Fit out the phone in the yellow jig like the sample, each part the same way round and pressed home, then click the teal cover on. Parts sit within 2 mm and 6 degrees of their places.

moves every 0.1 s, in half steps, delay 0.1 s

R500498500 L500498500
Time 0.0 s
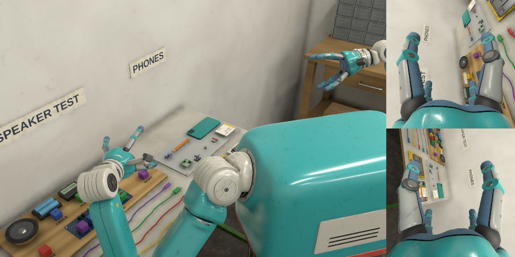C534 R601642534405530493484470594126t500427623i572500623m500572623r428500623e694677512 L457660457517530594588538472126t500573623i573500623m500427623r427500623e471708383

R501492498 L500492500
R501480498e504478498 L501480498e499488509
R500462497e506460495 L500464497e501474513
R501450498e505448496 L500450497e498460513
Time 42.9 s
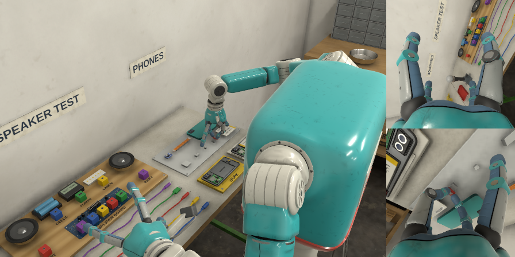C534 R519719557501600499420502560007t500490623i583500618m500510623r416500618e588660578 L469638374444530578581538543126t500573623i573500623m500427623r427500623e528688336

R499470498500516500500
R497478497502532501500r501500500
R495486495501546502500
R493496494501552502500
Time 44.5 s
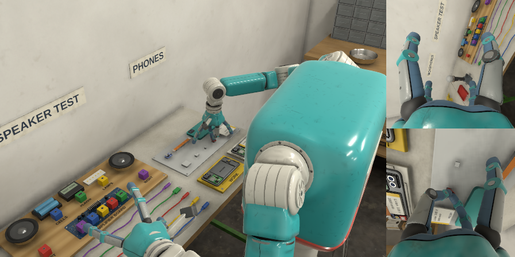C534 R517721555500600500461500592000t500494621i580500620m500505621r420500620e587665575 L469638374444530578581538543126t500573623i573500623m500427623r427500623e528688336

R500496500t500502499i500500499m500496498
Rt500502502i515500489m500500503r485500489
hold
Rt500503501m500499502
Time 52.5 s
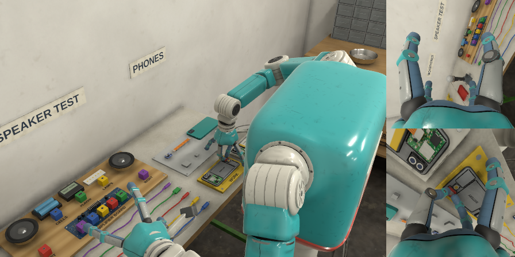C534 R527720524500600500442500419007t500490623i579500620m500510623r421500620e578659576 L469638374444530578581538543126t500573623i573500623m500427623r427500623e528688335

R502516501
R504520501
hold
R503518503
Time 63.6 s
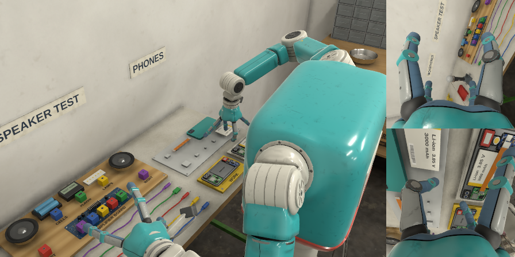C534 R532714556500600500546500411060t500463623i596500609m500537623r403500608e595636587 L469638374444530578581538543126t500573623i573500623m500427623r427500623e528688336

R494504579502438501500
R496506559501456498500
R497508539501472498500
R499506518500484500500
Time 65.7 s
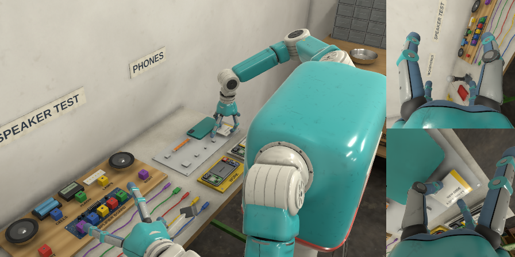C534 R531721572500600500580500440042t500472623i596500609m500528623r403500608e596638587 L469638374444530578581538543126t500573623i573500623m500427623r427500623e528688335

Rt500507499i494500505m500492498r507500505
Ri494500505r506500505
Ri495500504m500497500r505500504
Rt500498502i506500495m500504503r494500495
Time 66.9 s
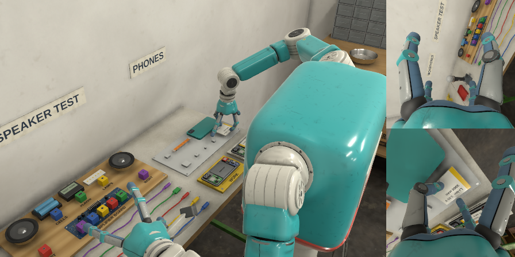C534 R531719572500600500580500440047t500469623i596500609m500530624r406500611e597637587 L469638374444530578581538543126t500573623i573500623m500427623r427500623e528688335

R498488501m500507499
R497486503498502499500r498500498
R497486503499502498500
R498488501
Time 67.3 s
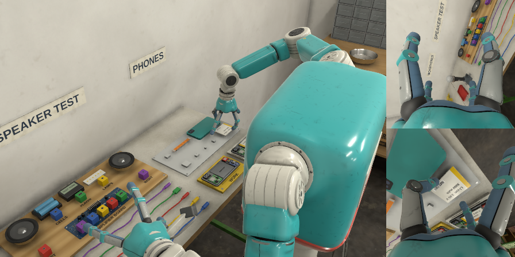C534 R530717573501600499580499440060t500463623i596500609m500537623r406500611e596636587 L469638374444530578581538543126t500573623i573500623m500427623r427500623e528688335

R498490499
Rr498500498
hold
R500498500
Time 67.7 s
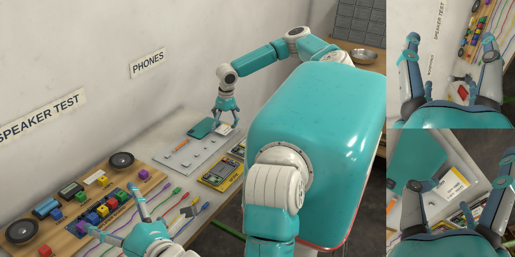C534 R530716573501600500580499440060t500463623i596500609m500537623r407500612e596636587 L469638374444530578581538543126t500573623i573500623m500427623r427500623e528688335

Rr498500498
hold
R502502501
R502514501r498500498
R502520501r496500496
R500518500
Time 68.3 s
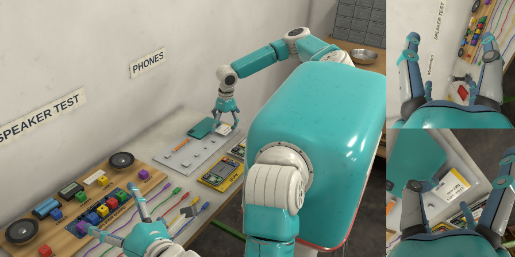C534 R530718573501600499580499440060t500463623i596500609m500537623r409500613e596636587 L469638374444530578581538543126t500573623i573500623m500427623r427500623e528688335

R500514500
R500510500
R502506501
hold
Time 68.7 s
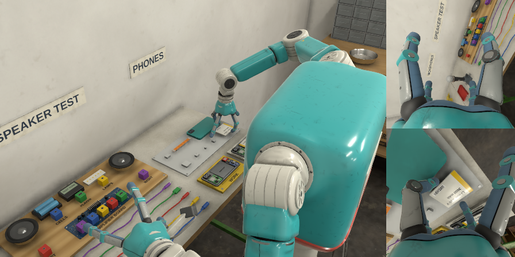C534 R530722573501600499580499440060t500463623i596500609m500537623r408500612e595639586 L469638374444530578581538543126t500573623i573500623m500427623r427500623e528688335

hold
Rt500505500m500496500
Rt500513500m500488500
hold
Rt500502499m500498500
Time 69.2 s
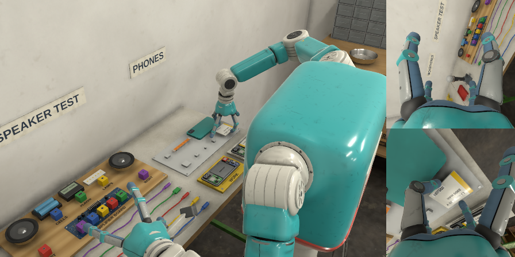C534 R530722573501600499580499440048t500470624i596500609m500532623r408500612e595639586 L469638374444530578581538543126t500573623i573500623m500427623r427500623e528688335

R501498498t500507497i498500502m500490497r497500498
Rt500507498i495500504m500489497r501500500
Rt500507498r503500502
Ri495500504r505500504
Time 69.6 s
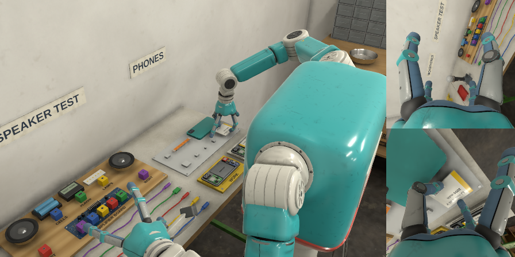C534 R530721573501600500580499440041t500474623i592500611m500529623r409500613e595639586 L469638374444530578581538543126t500573623i573500623m500427623r427500623e528688335

Ri495500504r505500504
Ri495500504r506500504
Ri494500504r503500502
Ri494500504r503500502
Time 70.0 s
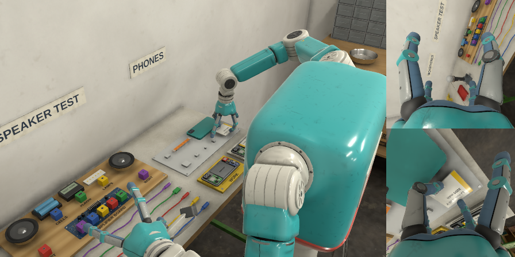C534 R530721573501600500580499440041t500474623i588500615m500529623r414500617e595639586 L469638374444530578581538543126t500573623i573500623m500427623r427500623e528688335

R500492500i495500503r503500502
R501484498i495500503
R500482494500506500500
R499484487500516500500
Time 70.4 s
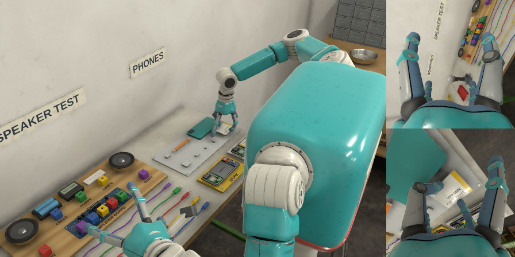C534 R530720572501600499580499439041t500474623i582500619m500529623r417500618e595638586 L469638374444530578581538543126t500573623i573500623m500427623r427500623e528688335

R498486479500532500500
R497486468499546502500
R496488455498564501500
R497490445498580499500
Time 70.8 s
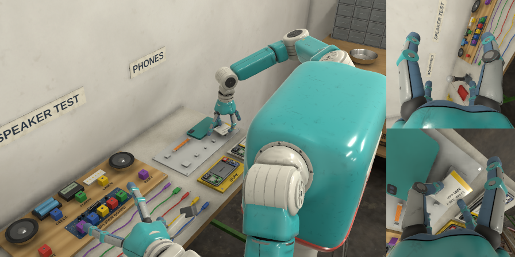C534 R529717566501600499555499416041t500474623i581500620m500529623r417500619e595638586 L469638374444530578581538543126t500573623i573500623m500427623r427500623e528688335

R495492438500594500500
R494494434500602500500
R493496427500608500500e472524490
R494496426500608500500e470524489
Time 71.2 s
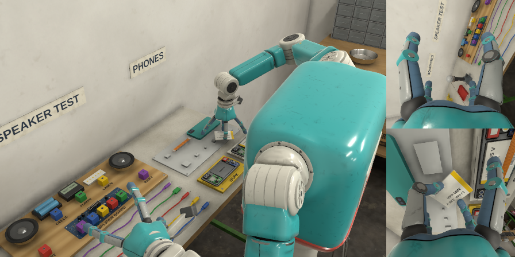C534 R528716554501600499495499400041t500474623i581500620m500529623r417500619e592641585 L469638374444530578581538543126t500573623i573500623m500427623r427500623e528688335

R493496423499608502500
R493498421499608502500
R493498421498610499500
R493500423498610499500
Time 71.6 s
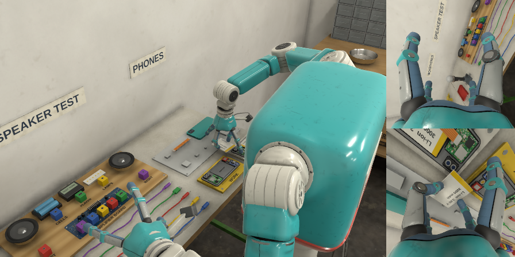C534 R526716537500600500425500434041t500474623i581500620m500529623r417500619e584648582 L469638374444530578581538543126t500573623i573500623m500427623r427500623e528688335

R493500427500608500500
R494502432500608500500
R495502436500600500500
R495504445499588502500
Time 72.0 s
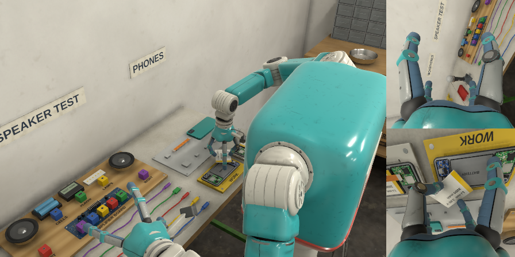C534 R525716522500600500400500507041t500474623i581500620m500529623r417500619e577659575 L469638374444530578581538543126t500573623i573500623m500427623r427500623e528688335

R495504451499572502500
R497504460500556500500
R497506472500540500500
R499506483500524500500
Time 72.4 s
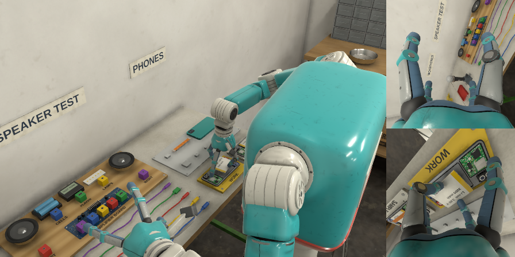C534 R524717512500600500415500553041t500474623i581500620m500529623r417500619e572668568 L469638374444530578581538543126t500573623i573500623m500427623r427500623e528688335

hold
R501500498
R500498500500500500500
hold
R502498501
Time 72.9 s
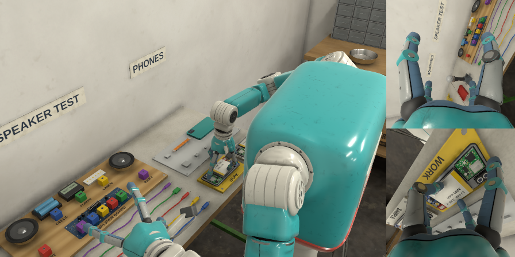C534 R524718511500600500419500559041t500474623i581500620m500529623r417500619e571670566 L469638374444530578581538543126t500573623i573500623m500427623r427500623e528688335

R502502501
R502506501500502500500
R502506501
R500506500
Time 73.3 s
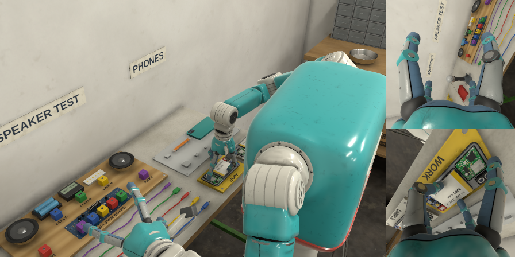C534 R524720511501600500420501560041t500474623i581500620m500529623r417500619e572670566 L469638374444530578581538543126t500573623i573500623m500427623r427500623e528688335

R500506500
R502508501
R502510501
R502514501
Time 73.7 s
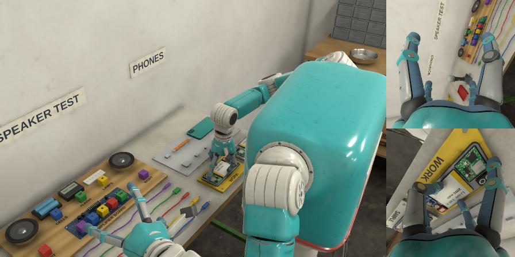C534 R524721511500600500420500560041t500474623i581500620m500529623r417500619e572671565 L469638374444530578581538543126t500573623i573500623m500427623r427500623e528688335

hold
hold
R502506501
R502498501i499500500
Rt500504499i503500498m500494498r497500498
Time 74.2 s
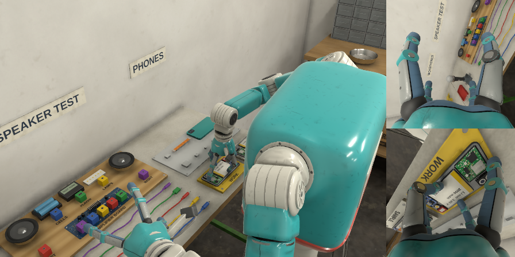C534 R524721511500600500420500560042t500473622i581500620m500529623r417500619e572671565 L469638374444530578581538544126t500573623i573500623m500427623r427500623e528688335

R500498500t500499500i511500493m500499499r492500494
Rt500495501i511500493m500503500r488500491
Ri511500492r489500491
Rt500494501i508500493
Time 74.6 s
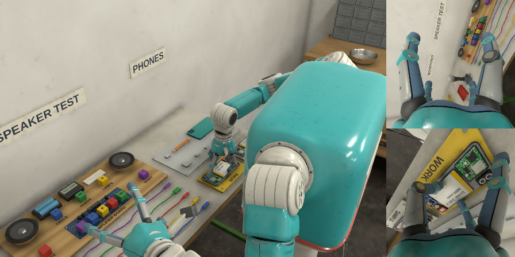C534 R524721511501600500420501560045t500472623i590500613m500530623r408500612e572671565 L469638374444530578581538543126t500573623i573500623m500427623r427500623e528688335

Rt500495500i506500495
Rt500495500
Rt500498500
Rt500501500
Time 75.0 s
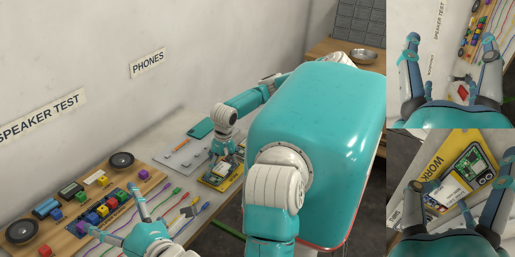C534 R524721511501600500420501560050t500468623i596500608m500531623r404500608e572671565 L469638374444530578581538543126t500573623i573500623m500427623r427500623e528688335

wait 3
R502488501
R500480500t500504500m500496500
R492476508t500512500m500488500
R482476518
R470478533t500512500m500488500
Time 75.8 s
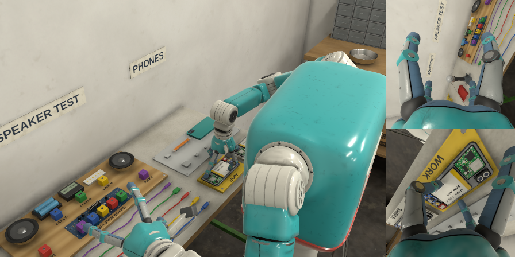C534 R523718512500600500420500560043t500472623i596500608m500528623r404500608e571670566 L469638374444530578581538543126t500573623i573500623m500427623r427500623e528688335

R456482544t500503499i499500501m500496498
R444484557t500506498i496500504m500491497r501500502
R436488565t500501500i500500501m500499500r499500500
R430490572t500504499i499500501m500495499r501500501
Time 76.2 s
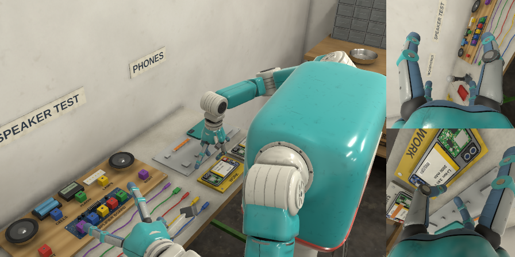C534 R515714521501600500420501560022t500482622i596500609m500517622r404500608e569665568 L469638374444530578581538543126t500573623i573500623m500427623r427500623e528688335

R430494572t500504499i497500502m500495498r505500504
R432496570499500502500t500499500i501500499m500501500r501500500e473472499
R435500567t500501499i501500499m500497499r499500499
R441504562t500499502i505500496m500502503r495500495
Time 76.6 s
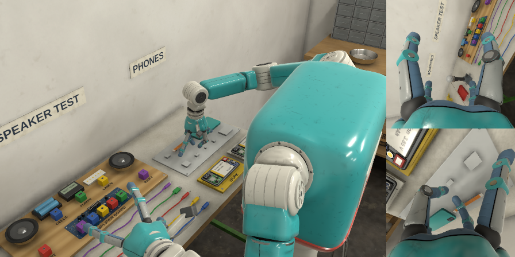C534 R498714538501600499420501560015t500485622i592500612m500513621r409500613e563658568 L469638374444530578581538543126t500573623i573500623m500427623r427500623e528688335

R450506550t500501500i503500497m500499500
R464510538t500504499i500500499m500495498r498500499
R478512525501502502500t500501500i502500498m500499500r496500496
R490506512t500499501i502500498m500502501r497500497
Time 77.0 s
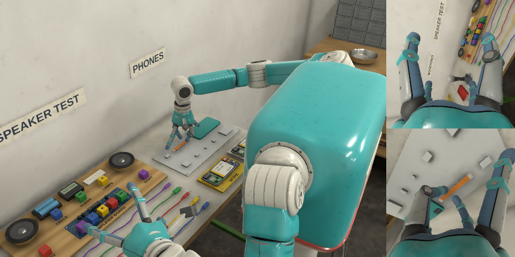C534 R489716547501600499420501560013t500486622i593500612m500513622r408500612e558657565 L469638374444530578581538544126t500573623i573500623m500427623r427500623e528688335

Ri505500496m500504502r497500497
hold
hold
R500508500
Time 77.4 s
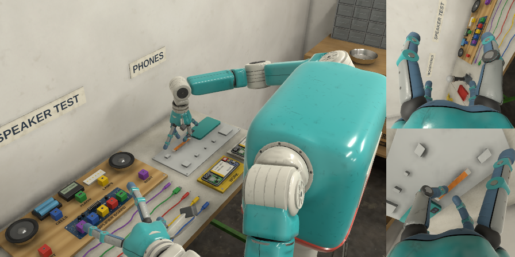C534 R487717549500600500420500560016t500485623i594500611m500514623r405500609e558657564 L469638374444530578581538543126t500573623i573500623m500427623r427500623e528688335

R500520500500498500500
R501522498
R501516498
R502512499
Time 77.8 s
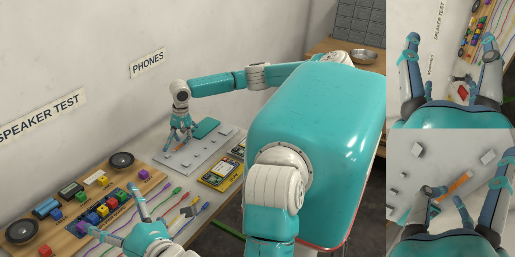C534 R487721549500600500420500559016t500485623i596500609m500515623r404500609e558658564 L469638374444530578581538543126t500573623i573500623m500427623r427500623e528688335

R502508501
hold
hold
Rt500504500m500497500
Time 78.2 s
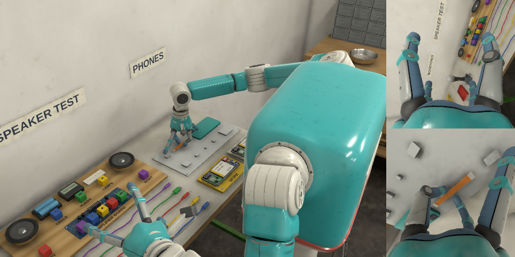C534 R487723549500600500420500560016t500485623i596500609m500515623r404500609e558659563 L469638374444530578581538543126t500573623i573500623m500427623r427500623e528688335

Rm500496500
Rt500505500
Rt500505500m500496500
Rt500504500m500496500
Rt500505500m500496500
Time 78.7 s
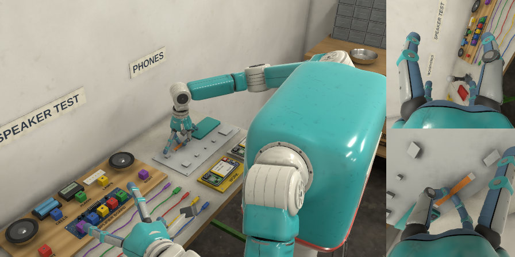C534 R487723549500600500420500560007t500491623i596500609m500511623r404500609e558659563 L469638374444530578581538543126t500573623i573500623m500427623r427500623e528688335

Rt500502499m500497499
Rt500505497i498500501m500492496r503500502
Ri495500504m500492494r505500504
Rt500506497i494500505m500491495r505500504
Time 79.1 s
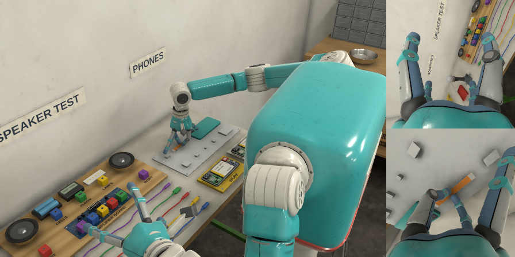C534 R487723549500600500420500560003t500493623i596500609m500509623r405500609e558659563 L469638374444530578581538543126t500573623i573500623m500427623r427500623e528688335

Ri495500504m500494497r505500504
Rr505500504
Ri499500501r506500504
R501498498r506500504
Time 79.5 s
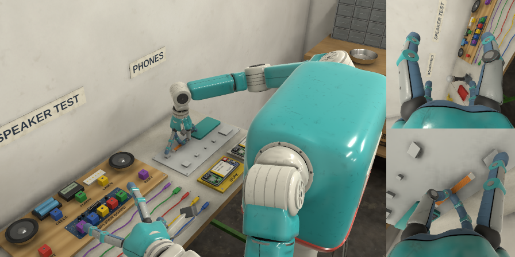C534 R487723549500600500420500560000t500495622i587500616m500507622r411500614e558659563 L469638374444530578581538543126t500573623i573500623m500427623r427500623e528688335

R501490498r506500504
R502482499
R508478492r505500503
R518478480
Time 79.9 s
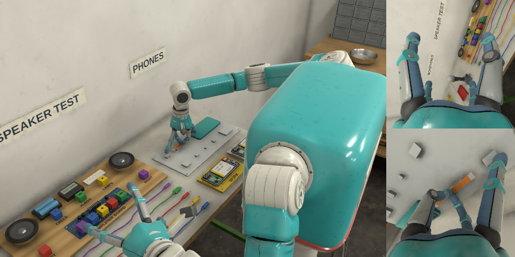C534 R487721548500600500420500560000t500495622i587500616m500507622r417500618e558658564 L469638374444530578581538543126t500573623i573500623m500427623r427500623e528688335

R534480466
R549484451501500498500
R561488438
R570490430e531512515
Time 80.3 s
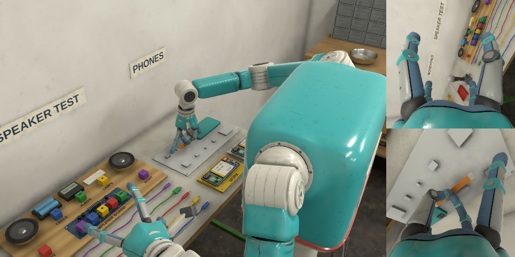C534 R494717542500600500420500559000t500495622i587500616m500507622r420500620e562660566 L469638374444530578581538543126t500573623i573500623m500427623r427500623e528688335

R575492426500498500500
R576496422
R576500424
R571502426
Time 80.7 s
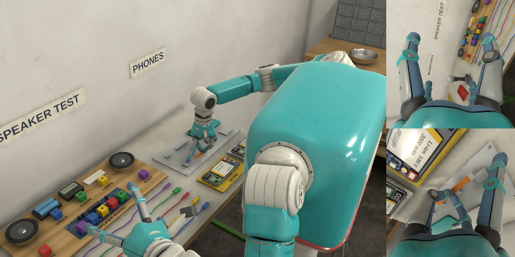C534 R511716524500600500419500559000t500495622i587500616m500507622r420500620e569665568 L469638374444530578581538543126t500573623i573500623m500427623r427500623e528688335

R564504435
R555506445
R538510461
R526510474499498498500
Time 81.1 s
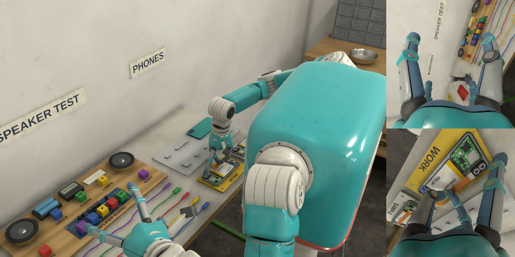C534 R523717513500600500419500559000t500495622i587500616m500507622r420500620e571669567 L469638374444530578581538543126t500573623i573500623m500427623r427500623e528688335

R512506487
hold
hold
hold
